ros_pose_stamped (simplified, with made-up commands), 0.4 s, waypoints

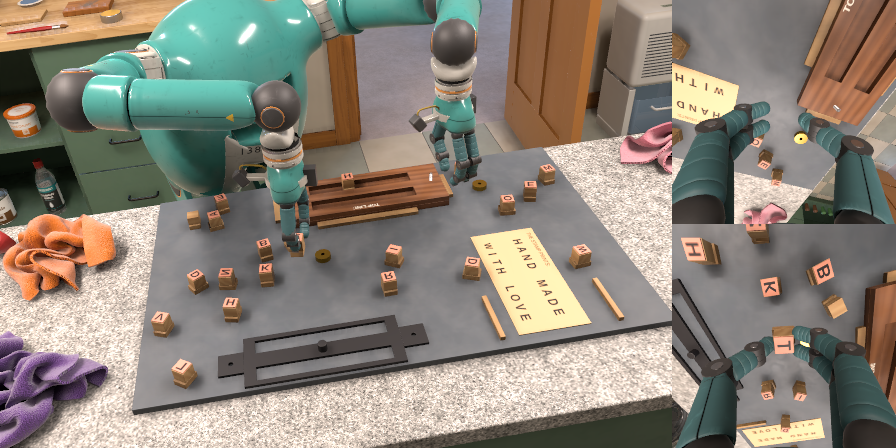R 556 -201 955, 0 0 -100, -75 67 0, 18, tips 0 -18 145, 12 17 146, -12 17 146. L 608 106 967, 1 0 -100, -97 22 -1, 31, tips 0 25 146, 12 -23 147, -12 -24 147. Base. Camera 1300 -627 1605, -66 45 -60, 61 79 -9
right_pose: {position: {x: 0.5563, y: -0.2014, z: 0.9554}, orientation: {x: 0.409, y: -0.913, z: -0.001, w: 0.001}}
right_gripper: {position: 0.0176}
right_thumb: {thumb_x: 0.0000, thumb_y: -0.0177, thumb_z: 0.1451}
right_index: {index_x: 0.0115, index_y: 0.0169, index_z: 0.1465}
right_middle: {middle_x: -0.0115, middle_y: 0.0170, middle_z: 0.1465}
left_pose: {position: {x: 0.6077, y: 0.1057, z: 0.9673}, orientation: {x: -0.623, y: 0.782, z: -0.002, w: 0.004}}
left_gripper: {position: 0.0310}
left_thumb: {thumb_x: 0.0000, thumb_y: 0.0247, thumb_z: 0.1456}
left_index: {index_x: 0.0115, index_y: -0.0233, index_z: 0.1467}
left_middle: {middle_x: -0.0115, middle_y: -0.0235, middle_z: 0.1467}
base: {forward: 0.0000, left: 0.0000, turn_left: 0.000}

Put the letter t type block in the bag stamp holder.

right_pose: {position: {x: 0.5151, y: -0.1566, z: 0.9654}, orientation: {x: 0.060, y: -0.998, z: -0.007, w: 0.015}}
right_gripper: {position: 0.0036}
right_thumb: {thumb_x: 0.0000, thumb_y: -0.0097, thumb_z: 0.1421}
right_index: {index_x: 0.0115, index_y: 0.0107, index_z: 0.1443}
right_middle: {middle_x: -0.0115, middle_y: 0.0107, middle_z: 0.1443}
left_pose: {position: {x: 0.6069, y: 0.1053, z: 0.9682}, orientation: {x: -0.621, y: 0.784, z: -0.002, w: 0.005}}
left_gripper: {position: 0.0309}
left_thumb: {thumb_x: 0.0000, thumb_y: 0.0253, thumb_z: 0.1456}
left_index: {index_x: 0.0115, index_y: -0.0234, index_z: 0.1466}
left_middle: {middle_x: -0.0115, middle_y: -0.0230, middle_z: 0.1466}
base: {forward: 0.0001, left: 0.0000, turn_left: 0.000}
